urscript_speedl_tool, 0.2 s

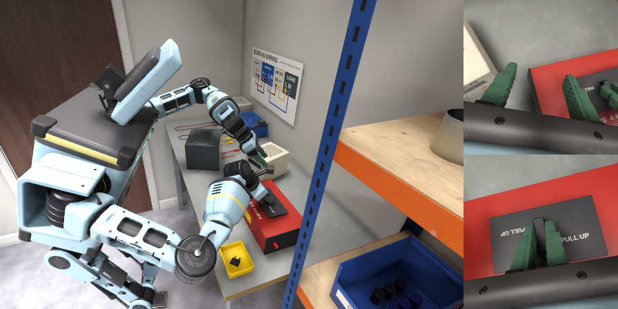R 153 626 709, 60 76 25, 36 2 -93, 13. L 146 549 860, 64 76 -5, -8 0 -100, 60. Base. Camera 746, 1 52 85, 100 -2 0

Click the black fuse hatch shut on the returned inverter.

speedl(in_tool([-0.015, 0.003, 0.017, -0.03, 0.00, 0.03]), a=5) # right
rq_move(255) # right
speedl(in_tool([0.000, 0.000, 0.000, 0.00, 0.00, 0.00]), a=5) # left
rq_move(115) # left
set_base([0.000, 0.000, 0.00])
